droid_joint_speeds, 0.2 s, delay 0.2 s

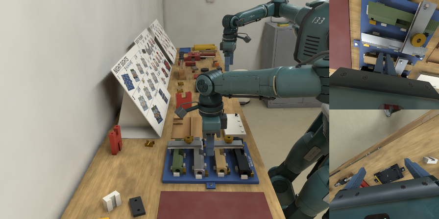R joints 115 71 -119 117 -85 82 -129, 390 -330 123, 0 0 -100, 15 99 0, 110. L joints 93 67 -105 104 -92 77 44, 435 348 56, 0 0 -100, 13 -99 0, 7. Torso joints 417. Base. Camera 387 1065 510, 22 -89 -41, -98 -21 -6

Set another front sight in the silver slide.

[0.00, 0.00, 0.00, 0.00, 0.00, 0.00, 0.00, 0.00, 0.07, -0.01, 0.06, 0.02, 0.05, 0.11, -0.07, 0.94, 0.000, 0.000, 0.000, 0.00]
